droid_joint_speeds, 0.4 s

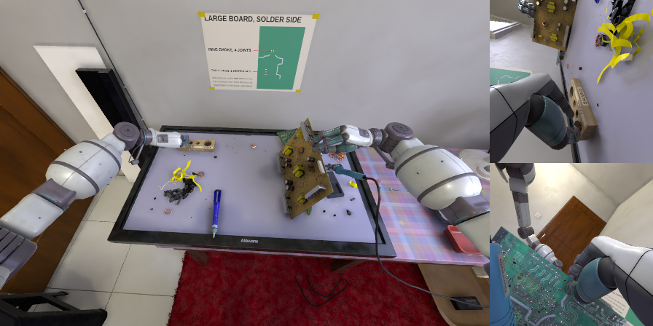R joints 60 48 -30 77 144 -79 -99, 697 -261 806, 8 80 -59, -6 60 80, 0, tips 22 52 152, 30 69 153, 8 69 153. L joints 68 43 -42 72 105 -42 -118, 883 300 655, 69 -10 -71, 4 99 -10, 11, tips 22 -36 153, 23 -80 155, 8 -54 93. Torso joints 372. Base. Head 0 52. Camera 231 0 1315, 62 0 -78, 0 -100 0

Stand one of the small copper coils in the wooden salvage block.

[0.00, 0.00, 0.00, 0.00, 0.00, 0.00, 0.00, 1.00, 0.000, 0.000, 0.000, 0.000, 0.000, 0.000, 0.000, 0.000, 0.000, 0.01, -0.06, 0.01, -0.09, 0.00, -0.01, -0.06, 0.91, 0.000, 0.000, 0.000, 0.000, 0.000, 0.000, 0.000, 0.000, 0.000, 0.000, 0.000, 0.000, 0.000, 0.00, 0.00]
